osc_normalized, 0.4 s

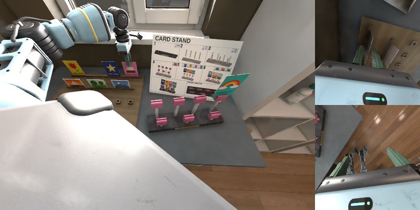R 375 -270 287, 1 1 -100, -1 -100 -1, 110. L 539 532 124, 0 -1 -100, -81 -58 1, 24. Base. Head 38 54. Camera 191 45 480, 46 36 -81, 61 -79 0

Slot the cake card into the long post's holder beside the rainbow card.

[0.000, 0.000, 0.000, 0.000, 0.000, 0.000, -1.00, 0.002, 0.000, -0.091, 0.000, 0.000, 0.000, 0.56, 0.000, 0.000, 0.000, 0.000, 0.000]
